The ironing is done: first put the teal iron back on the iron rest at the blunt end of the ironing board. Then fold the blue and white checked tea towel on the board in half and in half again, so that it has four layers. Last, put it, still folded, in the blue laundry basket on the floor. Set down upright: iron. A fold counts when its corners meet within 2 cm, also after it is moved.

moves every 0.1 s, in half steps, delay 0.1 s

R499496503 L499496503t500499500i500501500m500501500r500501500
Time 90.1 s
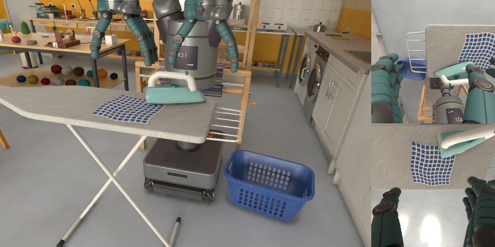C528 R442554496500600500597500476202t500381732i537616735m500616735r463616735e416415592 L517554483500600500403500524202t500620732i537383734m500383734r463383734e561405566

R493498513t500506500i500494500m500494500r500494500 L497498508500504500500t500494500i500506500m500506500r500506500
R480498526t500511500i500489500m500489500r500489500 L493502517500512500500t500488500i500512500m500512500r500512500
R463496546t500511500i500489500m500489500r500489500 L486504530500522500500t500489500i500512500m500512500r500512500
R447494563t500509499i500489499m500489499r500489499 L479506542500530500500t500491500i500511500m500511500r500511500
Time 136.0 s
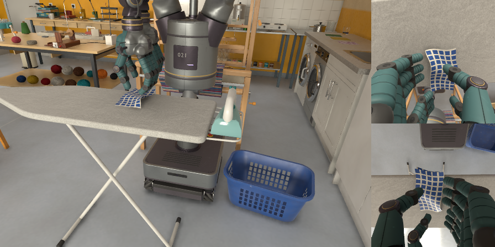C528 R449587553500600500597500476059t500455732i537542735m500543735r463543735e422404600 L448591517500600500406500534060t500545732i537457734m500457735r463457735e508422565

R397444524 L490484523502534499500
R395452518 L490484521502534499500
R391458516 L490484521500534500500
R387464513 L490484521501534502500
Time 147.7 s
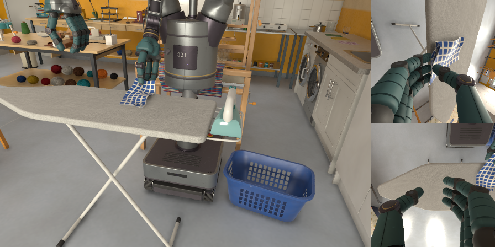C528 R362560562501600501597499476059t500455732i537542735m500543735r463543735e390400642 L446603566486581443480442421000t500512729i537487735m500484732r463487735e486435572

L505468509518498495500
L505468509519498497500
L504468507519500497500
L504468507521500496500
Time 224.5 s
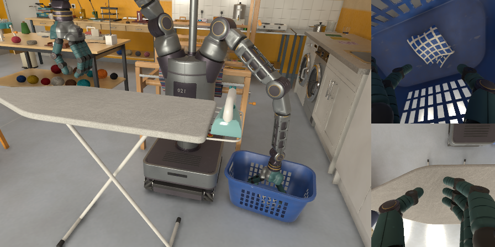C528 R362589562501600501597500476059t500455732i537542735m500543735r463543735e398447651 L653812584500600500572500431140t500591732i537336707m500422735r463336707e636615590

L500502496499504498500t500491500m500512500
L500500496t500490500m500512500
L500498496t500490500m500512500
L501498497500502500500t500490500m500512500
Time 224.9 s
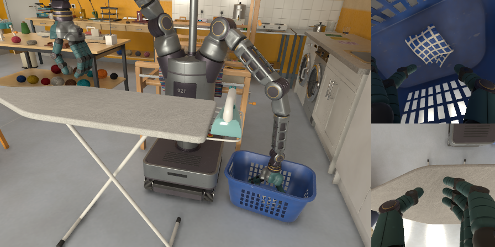C528 R362589562501600501597500476059t500455732i537542735m500543735r463543735e398447651 L653813583500600500571500429116t500581732i537336707m500437735r463336707e634617589

L502498499t500490500m500512500
Lt500490500m500512500
Lt500489500m500512500
Lt500489500m500512500
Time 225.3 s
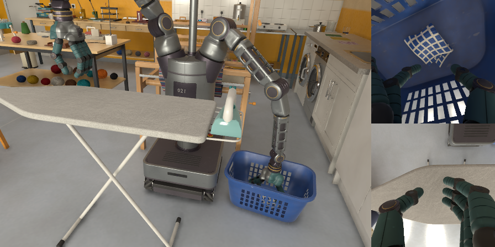C528 R362589562501600501597500476059t500455732i537542735m500543735r463543735e398447651 L654813582500600500570500429090t500570732i537336707m500451735r463336707e633617589

Lt500488500m500512500
Lt500488500m500512500
Lt500488500m500511500
Lt500488500m500506500
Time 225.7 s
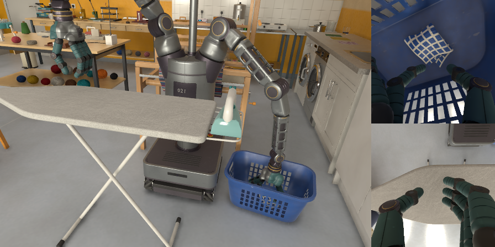C528 R362589562501600501597500476059t500455732i537542735m500543735r463543735e398447651 L654813582500600500570500429061t500556732i537336707m500466735r463336707e633617589

Lt500488500m500504500
Lt500487500
Lt500487500
Lt500487500
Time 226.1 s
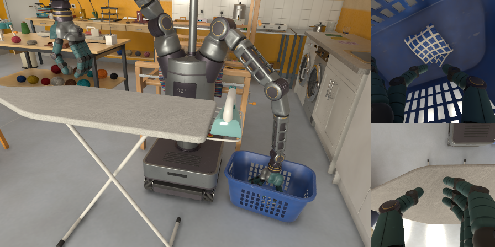C528 R362589562501600501597500476059t500455732i537542735m500543735r463543735e398447651 L654813582500600500570500429040t500540732i537336707m500472735r463336707e633617589

Lt500496499i500502502m500507498r500502502
Lt500498500i500500499m500500499r500500499
L497504495t500497500i500500499m500498500r500500499
L497516486497500499500i500499499r500499499
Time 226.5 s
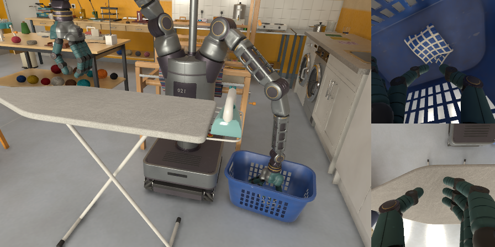C528 R362589562501600501597500476059t500455732i537542735m500543735r463543735e398447651 L654813582500600500570500429031t500534732i537337708m500474734r463337708e633617589

L494524480
L498528483498500496500
L498524483
L497520490
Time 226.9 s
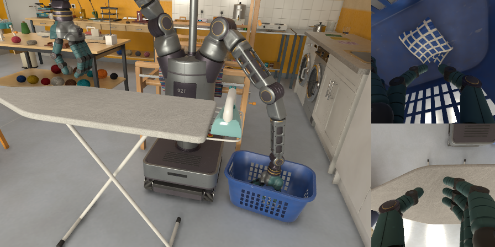C528 R362589562501600500597500476059t500455732i537542735m500543735r463543735e398447651 L653819579500600499570499429031t500531732i537336707m500472734r463336707e625625589

L500516496
L499516498
L501516497
L499514498
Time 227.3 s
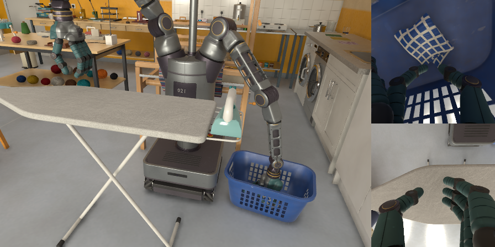C528 R362589562501600500597500476059t500455732i537542735m500543735r463543735e398447652 L653823578501600499570499429031t500531732i537336707m500472734r463336707e621629590

L499510498
hold
hold
hold
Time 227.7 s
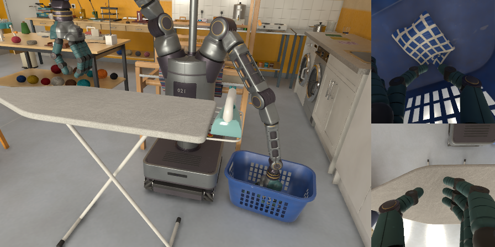C528 R362589562501600501597499476059t500455732i537542735m500543735r463543735e398447651 L652825578501600499570498429031t500531732i537336707m500472734r463336707e617633592

hold
L501504502
L501508502
L499508503
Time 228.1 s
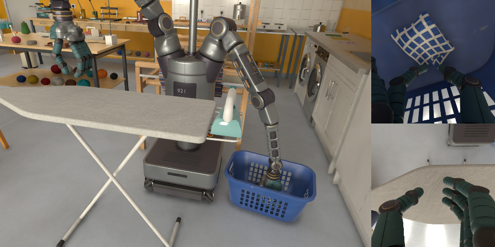C528 R362589562501600501597499476059t500455732i537542735m500543735r463543735e398447651 L653826578501600499570499429031t500531732i537336707m500472734r463336707e616635594

hold
hold
hold
L500498500
L500500500
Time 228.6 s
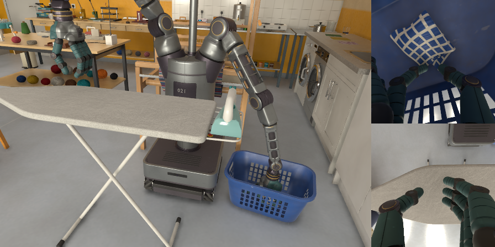C528 R362589562501600501597499476059t500455732i537542735m500543735r463543735e398447651 L653827578501600499570498429031t500531732i537336707m500472734r463336707e615635594

hold
L500500500
L500502500
hold
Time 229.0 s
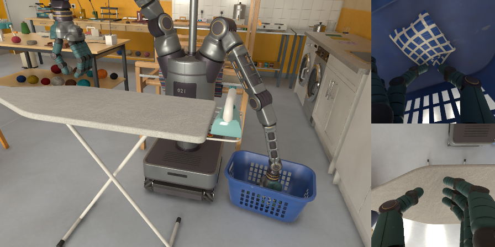C528 R362589562501600501597499476059t500455732i537542735m500543735r463543735e398447651 L653827578501600499570498429031t500531732i537336707m500472734r463336707e615636595

L498502501
Lm500500501
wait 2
L496502502t500495500m500504501
L494500505
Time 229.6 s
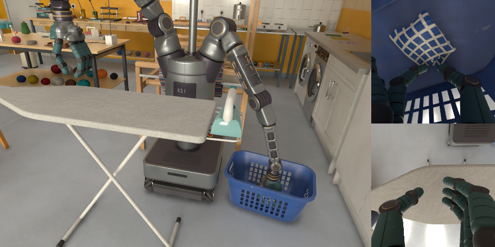C528 R362590562501600500597499476059t500455732i537542735m500543735r463543735e398447651 L653827578501600499570498429029t500530732i537336707m500472734r463336707e614637596

L493502508t500495500m500505500
L493502508t500496500m500505500
L493500508t500491497i500504503m500513496r500504503
Lt500482493i500510508m500526489r500510508
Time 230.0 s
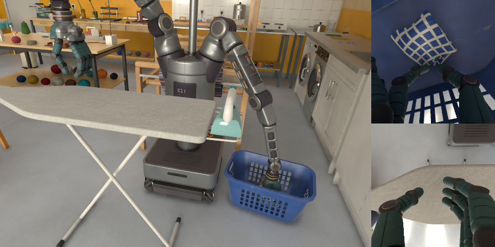C528 R362589562501600501597499476059t500455732i537542735m500543735r463543735e398447651 L652827579502600499570498429015t500524731i537337708m500481733r463337708e615636595

L496500505t500480492i500510508m500528487r500510508
Lt500490497i500510508m500512496r500510508
Lt500508503i500492493m500486506r500492493
Li500489491r500489491
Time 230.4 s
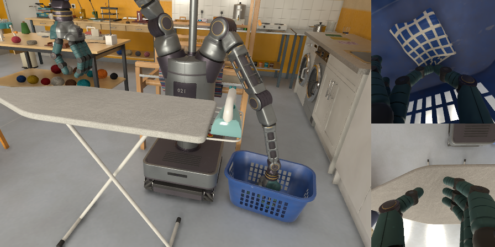C528 R362589562501600501597500476059t500455732i537542735m500543735r463543735e398447651 L651828579502600499570498429000t500516729i537348716m500492729r463348716e615636595

Lt500508503
Lt500506503m500495502
Lt500505503m500496502
hold
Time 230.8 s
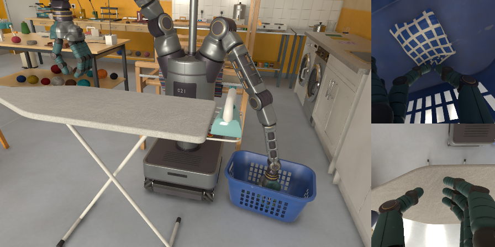C528 R362589562501600500597499476059t500455732i537542735m500543735r463543735e398447651 L651828579502600499570498429013t500522731i537336707m500481734r463336707e615636595

Lt500505502
Lt500505502m500497501
hold
Lt500506502m500496502
hold
L499498503
L499490503500498500500
L499488503
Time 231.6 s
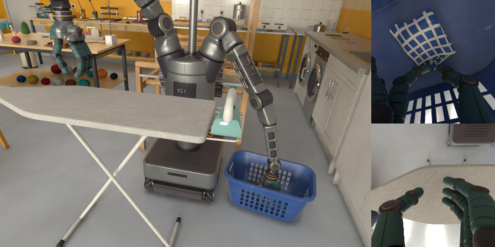C528 R362589562501600500597499476059t500455732i537542735m500543735r463543735e398447651 L651827579502600499570498429016t500524732i537336707m500480735r463336707e616636595

Lt500501500m500499500
Lt500497499m500501499
Lt500496499m500502499
Lt500502499m500496499
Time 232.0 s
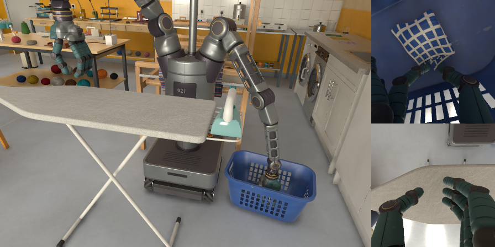C528 R362589562501600501597500476059t500455732i537542735m500543735r463543735e398447651 L651826579502600499571498430020t500526733i537336707m500478735r463336707e617634593

L497494504500502500500t500504499m500495499
L497492506500504500500m500495500
L495490507500506500500t500503500
L495492507
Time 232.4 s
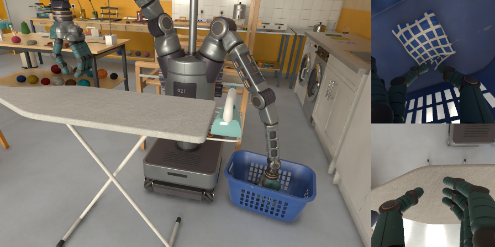C528 R362589562501600501597499476059t500455732i537542735m500543735r463543735e398447651 L651826580502600499570498429026t500528732i537336707m500474734r463336707e618633593

L496492505498504501500
L497494506
L499494503
hold
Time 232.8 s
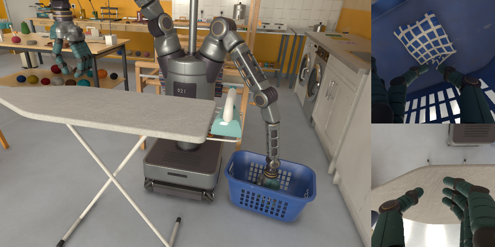C528 R362589562501600501597499476059t500455732i537542735m500543735r463543735e398447651 L650825581502600498568497426028t500530732i537336707m500473735r463336707e621631593

hold
hold
L501504502
L502508504503500501500
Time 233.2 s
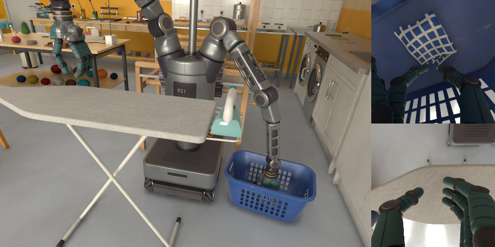C528 R362589562501600501597499476059t500455732i537542735m500543735r463543735e398447651 L650825581502600498568498427028t500530732i537336707m500473735r463336707e621631593

L499508503
hold
hold
hold
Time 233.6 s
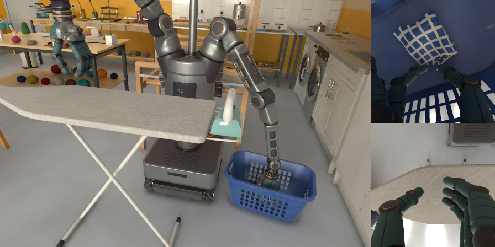C528 R362589562501600500597500476059t500455732i537542735m500543735r463543735e398447651 L650827581501600499568499427028t500530732i537336707m500473735r463336707e617634594

hold
hold
L501498502
L501500502
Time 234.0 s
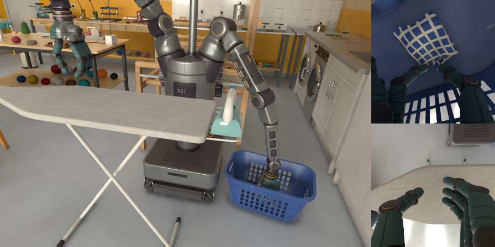C528 R362589562501600501597499476059t500455732i537542735m500543735r463543735e398447651 L650827581501600499568499427028t500530732i537336707m500473735r463336707e617634594

L498502501
L498502501
L500500500
L500500500
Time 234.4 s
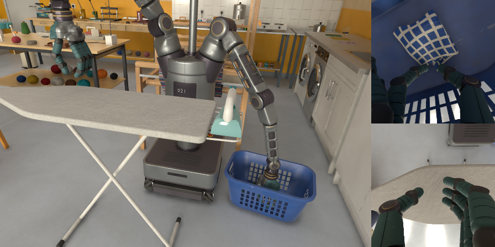C528 R362589562501600500597499476059t500455732i537542735m500543735r463543735e398447651 L650827581501600499568499426028t500530732i537336707m500473734r463336707e616635594

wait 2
Lt500497500m500502500
L502500499t500495500m500505500
L505500497
L504498495t500499500m500501500
L504498495t500491497i500504504m500513495r500504504
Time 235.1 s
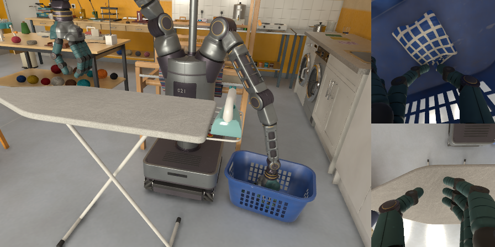C528 R362589562501600501597499476059t500455732i537542735m500543735r463543735e398447651 L651827581501600499568499427020t500526732i537336707m500477734r463336707e616635594

Lt500484494i500510508m500524490r500510508
L502498499t500482493i500510508m500526489r500510508
Lt500488496i500510508m500515494r500510508
Lt500508503i500491493m500487506r500491492
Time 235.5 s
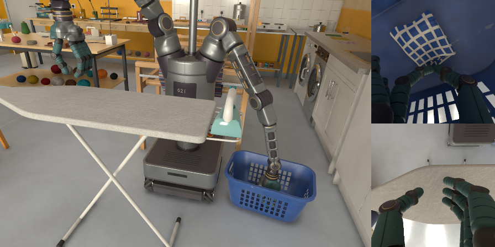C528 R362589562501600501597499476059t500455732i537542735m500543735r463543735e398447651 L651828580501600499568499427000t500516728i537345714m500493728r463345714e615636595

Lt500508504
Lm500488505r500490492
Lt500506503
Lt500506502
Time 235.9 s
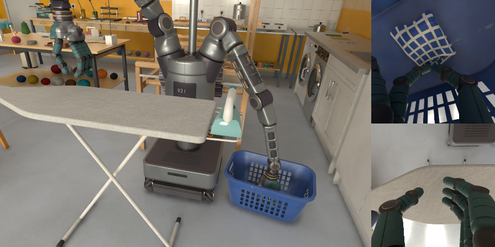C528 R362589562501600500597499476059t500455732i537542735m500543735r463543735e398447651 L651827580501600499568499426011t500520731i537336707m500481734r463335706e616636595

Lt500506502
L501496502t500507502
L501490502m500498501
L502484499m500499500
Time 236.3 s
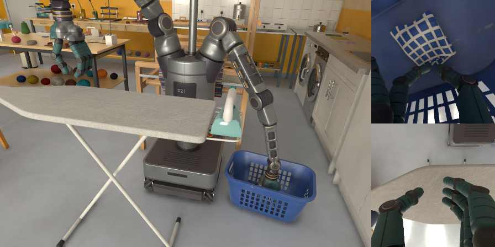C528 R362589562501600500597499476059t500455732i537542735m500543735r463543735e398447651 L651827580501600499568499426014t500522731i537336707m500480734r463336706e616635594

hold
Lt500498500
L497496504t500497499
hold
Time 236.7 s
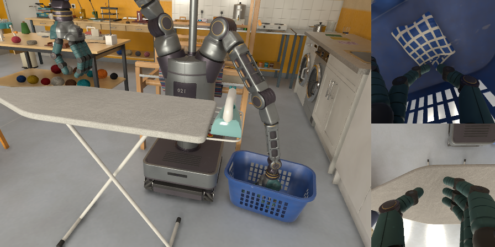C528 R362589562501600501597500476059t500455732i537542735m500543735r463543735e398447651 L651826580501600499568499427018t500526733i537336707m500479734r463336707e618633593

hold
L496496502t500501500m500498500
L494496505497500499500t500506500m500493500
L492496506
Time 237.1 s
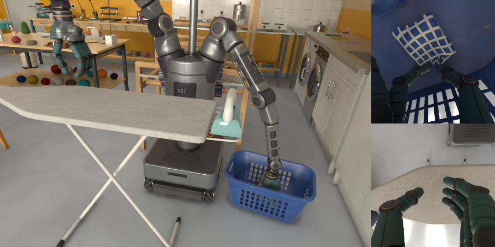C528 R362589562501600501597499476059t500455732i537542735m500543735r463543735e398447651 L651826580501600499568499426018t500525732i537336707m500478734r463336707e618633593

L495496507
L494496505
L496496505497500499500
hold
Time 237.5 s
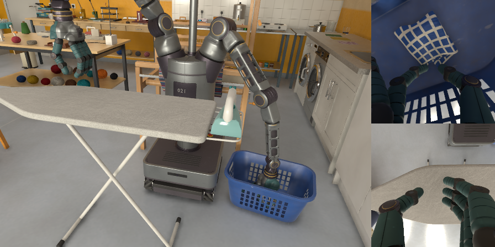C528 R362589562501600501597499476059t500455732i537542735m500543735r463543735e398447651 L650825581502600498568497426029t500530732i537336707m500472734r463336707e621631593

L499496503500500500500
hold
hold
hold
